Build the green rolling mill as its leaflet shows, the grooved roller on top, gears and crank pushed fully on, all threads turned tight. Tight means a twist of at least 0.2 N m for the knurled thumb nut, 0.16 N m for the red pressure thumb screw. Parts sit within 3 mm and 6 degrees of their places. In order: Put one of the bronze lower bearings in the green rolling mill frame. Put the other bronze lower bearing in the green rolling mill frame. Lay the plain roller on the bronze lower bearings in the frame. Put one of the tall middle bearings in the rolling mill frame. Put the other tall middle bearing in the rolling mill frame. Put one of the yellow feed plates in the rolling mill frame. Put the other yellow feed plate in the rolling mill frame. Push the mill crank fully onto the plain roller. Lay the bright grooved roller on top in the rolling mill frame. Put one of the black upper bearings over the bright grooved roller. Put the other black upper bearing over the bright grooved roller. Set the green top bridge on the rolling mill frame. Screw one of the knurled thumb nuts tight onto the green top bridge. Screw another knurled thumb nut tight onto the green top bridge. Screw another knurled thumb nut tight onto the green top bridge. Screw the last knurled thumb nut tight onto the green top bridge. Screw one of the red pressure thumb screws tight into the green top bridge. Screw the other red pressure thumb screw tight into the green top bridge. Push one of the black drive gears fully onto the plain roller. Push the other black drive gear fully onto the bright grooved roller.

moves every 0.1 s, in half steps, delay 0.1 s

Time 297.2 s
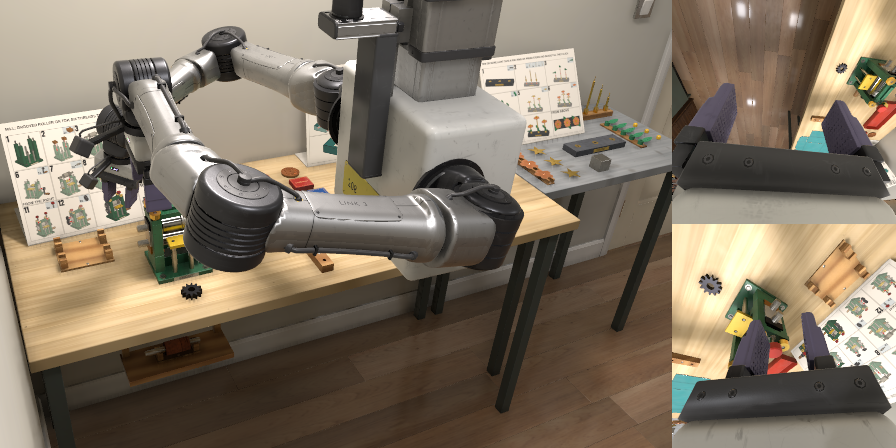C533 R400701579488599509402486516038e449638641 L436646498500600500459500591094e476611428

R569514489503430488500
R567512491502434489500
R565512490499440488500
R560510491499444488500e511494509
R555508490499448491500e509494506
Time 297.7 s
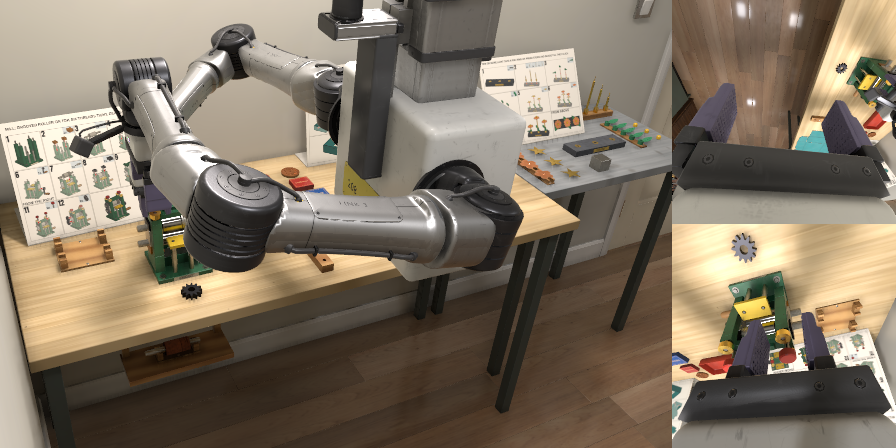C533 R419705576494600504411496455038e454638646 L436646498500600500459500591094e476611428

R549504492498454494500e510496507
R545504494498462494500e513500511
R538502495498468494500e509498509
R529502496498474494500e506498505
R522502496498480497500e505498504
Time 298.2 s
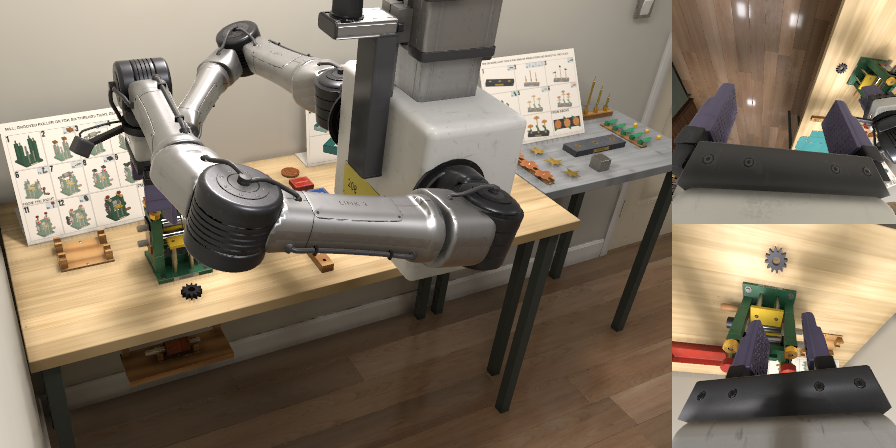C533 R431706574498600501434500425038e457637648 L436646498500600500459500591094e476611428

R516502498498486497500
R509500499
R503500500
R500500500500500500500
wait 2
R497500520498502497500
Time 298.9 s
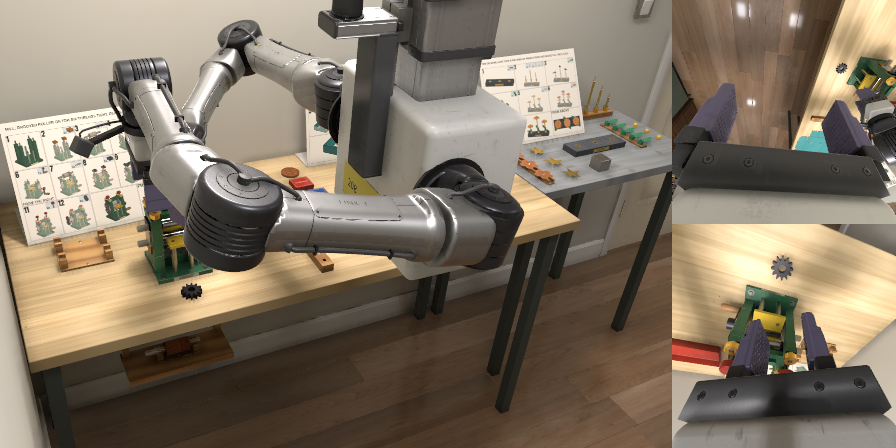C533 R434706574500600500441500419038e458637649 L436646498500600500459500591094e476611428

R495498544495504494500
R491498573492508489500
R489498590487510485500
R487496604485510483500
R486496609484510482500e577494531
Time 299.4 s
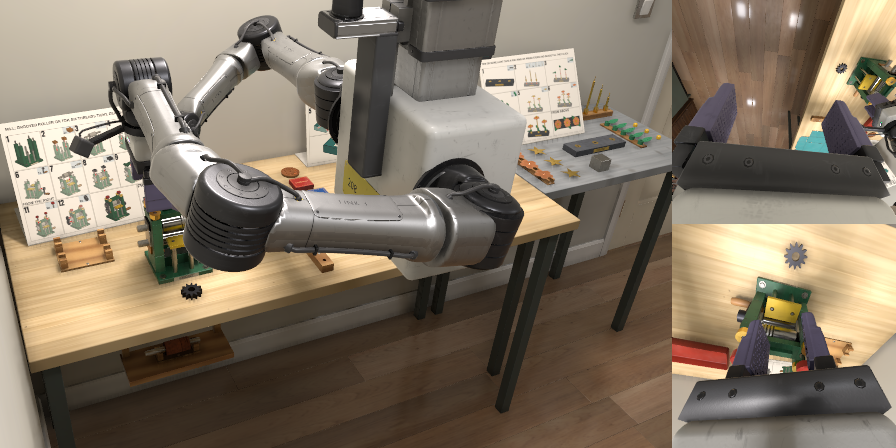C533 R432706588508599493437500422038e471635656 L436646498500600500459500591094e476611428

R486502609484512482500e560498521
R485510605484512482500e545500514
R487528601483512483500e522502506
R487548594481512481527e499504498
R490568581483512483500
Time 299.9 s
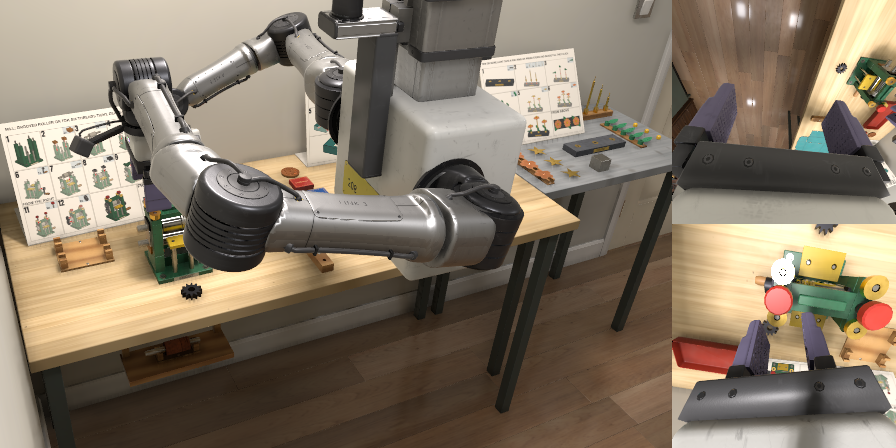C533 R428708617523594476429500430038e485634662 L436646498500600500459500591094e476611428

R491582569484512485500
R493592562482512486500
R491590556482512486500
R492588550483510487500
R492584543485510489500
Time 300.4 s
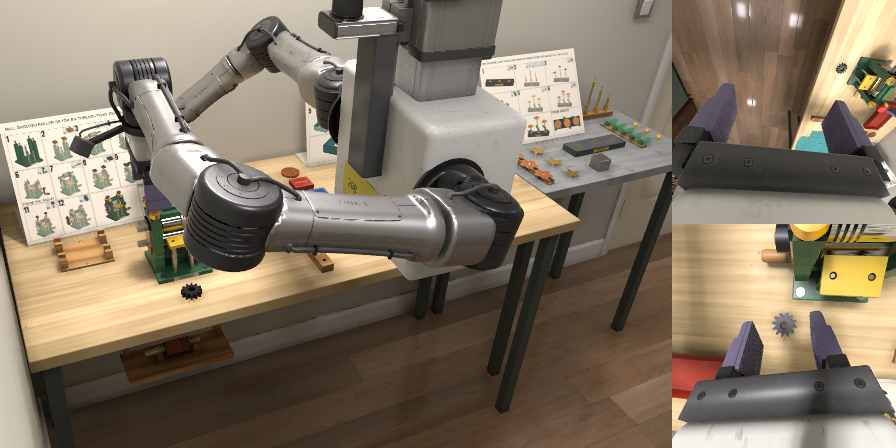C533 R425730636533584457421500439057e471638657 L436646498500600500459500591094e476611428

R496568528489508491500
R498548511494506495500e470548472
R500524503
R501508502500500500500
hold
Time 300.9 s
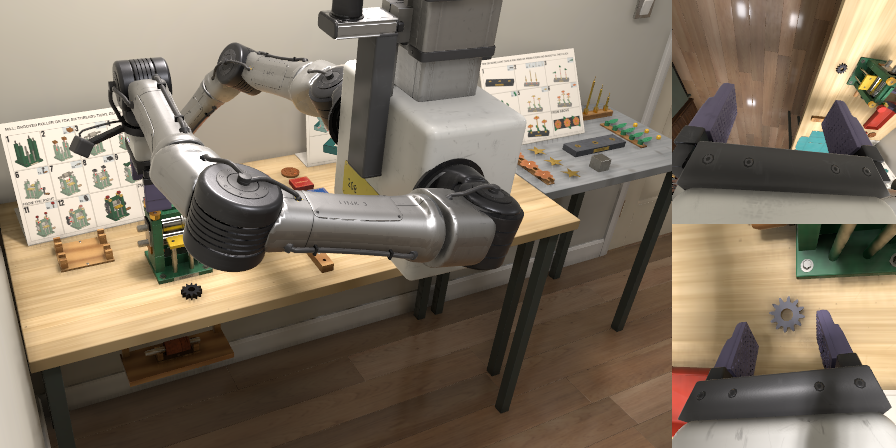C533 R424746642536577447417500444065e458649647 L436646498500600500459500591094e476611428

hold
R506514491
R511528482
R514536472
R514536472
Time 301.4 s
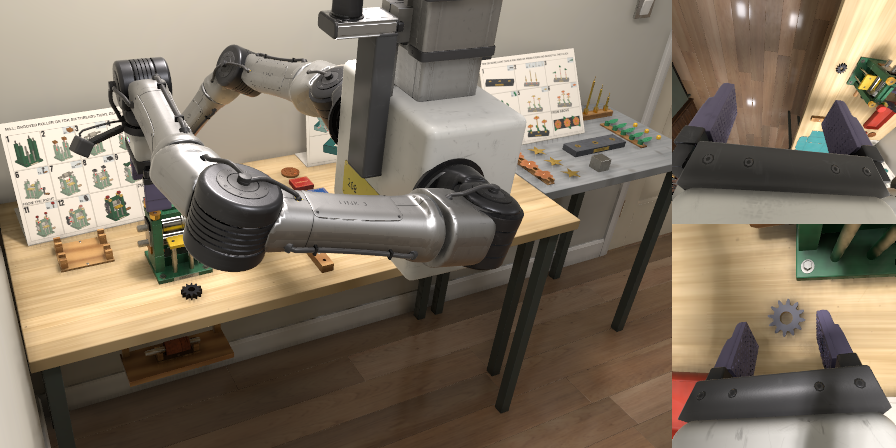C533 R425749640536577447418500443065e457650646 L436646498500600500459500591094e476611428

R512530479
R509520486
R505510494
hold
hold
